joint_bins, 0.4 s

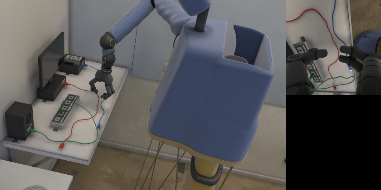R joints 92 61 -122 127 -60 -24 -18, 555 -347 107, 14 2 -99, -97 21 -13, 31, tips 0 -28 159, 15 26 160, -15 26 160. Torso joints 901. Base. Camera 25 1228 1289, 14 -81 -57, -96 -25 13

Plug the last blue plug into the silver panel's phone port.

121 93 127 136 125 131 119 53 128 128 128 128 128 128 128 128 128 127 128 128 128
